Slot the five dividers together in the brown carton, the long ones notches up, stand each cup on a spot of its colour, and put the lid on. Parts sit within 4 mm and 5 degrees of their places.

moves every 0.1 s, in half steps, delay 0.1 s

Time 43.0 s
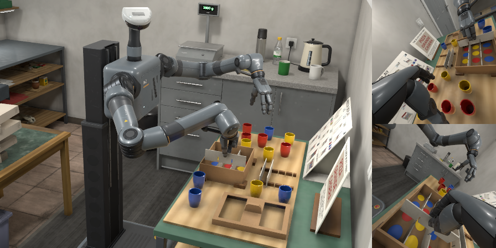C522 R550690648500599512532489594000t517539623i524552625m506553624r486543556e460661602 L593666728500600500455500589096t517513622i529394623m506393625r487460567e529649814

R500532500
R500538500
R500540500i498477488m500485492
R500538500
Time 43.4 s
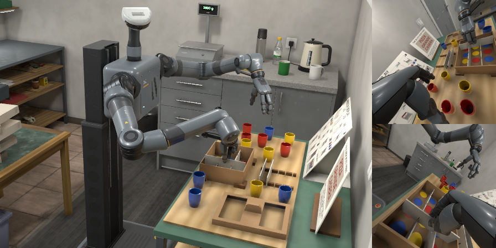C522 R550698648499599512532489594000t517539623i524552625m506553624r486543556e460664603 L593666728500600500455500589096t517513622i529394623m506393625r487460567e529649814

R500532500
R498524500
R498516500e496498498
R500508500
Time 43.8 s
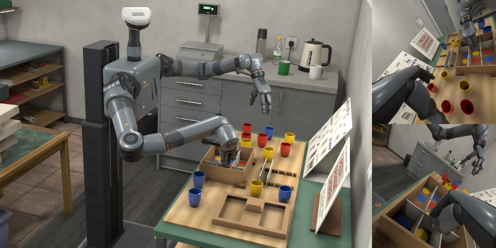C522 R550703648500599512532488594000t517539623i524552625m506553624r486543556e459665603 L593666728500600500455500589096t517513622i529394623m506393625r487460567e529649814

hold
hold
hold
Rt503517493i499488495m500492496
R500502498t499500500i500499500m500499500
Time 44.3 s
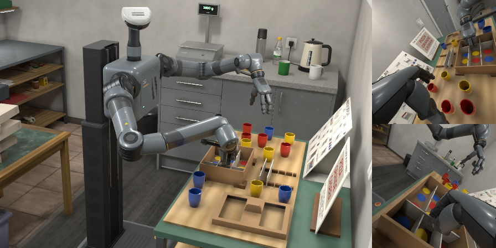C522 R550703648500599512532489594000t517539623i524552625m506553624r486543556e459665603 L593666728500600500455500589096t517513622i529394623m506393625r487460567e529649814

Rt500499500i500501500m500501500
R500502500t500499500i500502500m500502500
Rt500499500i500503500m500502500
R500498500t500498500i501507501m500503500
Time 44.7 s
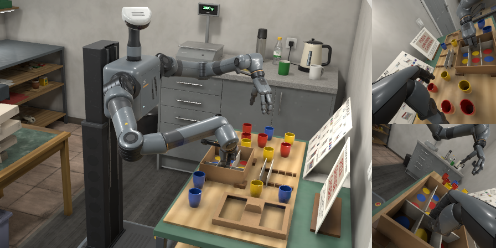C522 R550703648500599512532489594001t516536623i524553626m506555624r486543556e459665603 L593666728500600500455500589096t517513622i529394623m506393625r487460567e529649814

R500486498t500492500i501514499m500509500r500498504
R500472498500502500500t500487500i502519497m500511500r500499505
R504462500500510500500t500490500i501509497r500499505
R508456502498520500500t500496500i501505499m500505500r500499506
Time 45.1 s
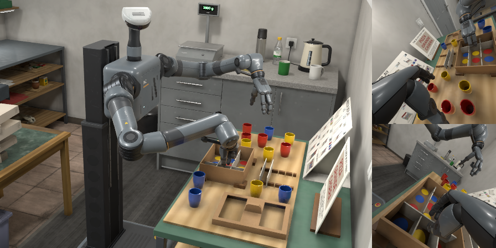C522 R551698648500599512535489593024t516526623i525568624m506565624r487542560e459663602 L593666728500600500455500589096t517513622i529394623m506393625r487460567e529649814

R518460500498530500500r500499505
R530468500498536500500i500500501m500501500r500499504
R540478501498538500500r500499503
R544486501496540500500t500501500
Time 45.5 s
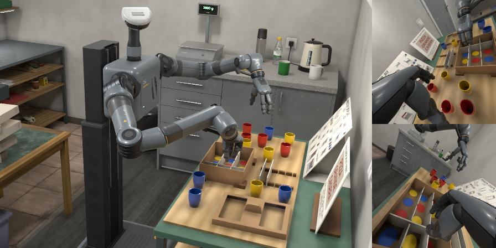C522 R557691648502599510557490582025t516526623i525568625m506567624r487540566e459661601 L593666728500600500455500589096t517513622i529394623m506393625r487460567e529649814

R544494501496538500500r500500501
R544496501498538500500
R544498501498538502500
R546498501498538500500
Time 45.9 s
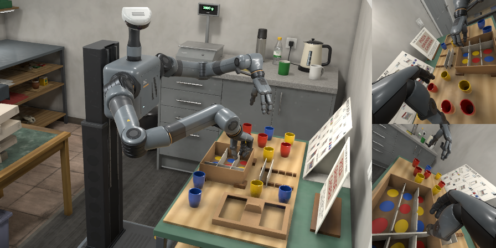C522 R566690648503600507578493562024t517527623i525567625m506567624r487540567e463661603 L593666728500600500455500589096t517513622i529394623m506393625r487460567e529649814

R546500501496538500500
R546500501496538502500
R546500501498538502500
R546500501498540500500
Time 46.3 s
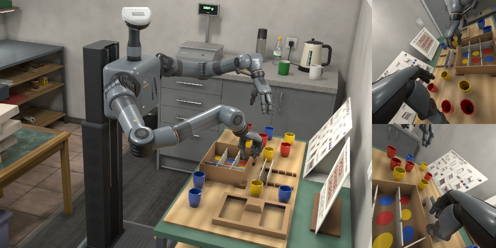C522 R577690648503600504592495538024t517527623i525567625m506567624r487540567e470662606 L593666728500600500455500589096t517513622i529394623m506393625r487460567e529649814

R544500501498540500500
R544500501498538502500
R546502501498538502500
R546504501498538502500
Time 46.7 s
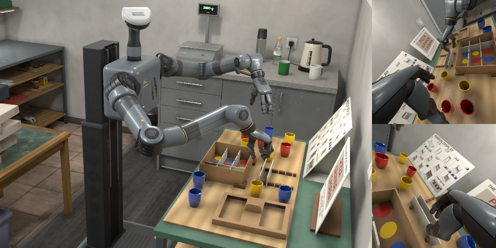C522 R586690647503600502600497509024t517527623i525567625m506567624r487540567e479663612 L593666728500600500455500589096t517513622i529394623m506393625r487460567e529649814

R546506501498538502500
R544510501498538502500
R536518500498536502500
R526524500498534502500e528500528
